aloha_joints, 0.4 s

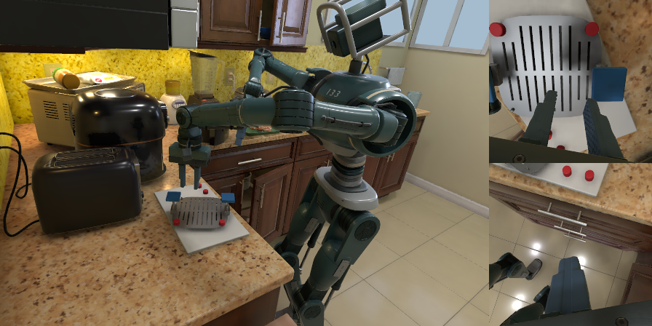R joints 120 59 -125 138 -98 50 -151, 361 -142 148, 27 34 -90, 78 -62 0, 0. L joints 102 18 -114 72 -73 74 -61, 552 104 111, 1 0 -100, 94 -35 1, 31. Torso joints 480. Base. Camera 577 883 549, -21 -88 -42, -98 20 8
[1.777, 0.320, -1.998, 1.259, -1.271, 1.295, -1.068, 0.28, 2.102, 1.022, -2.176, 2.408, -1.707, 0.871, -2.641, 0.00, 0.480, 0.000, 0.000, 0.000]

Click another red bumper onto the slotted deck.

[1.783, 0.180, -1.980, 1.338, -1.276, 1.270, -0.848, 0.28, 2.101, 1.022, -2.177, 2.408, -1.708, 0.870, -2.641, 0.00, 0.480, 0.000, 0.000, 0.000]
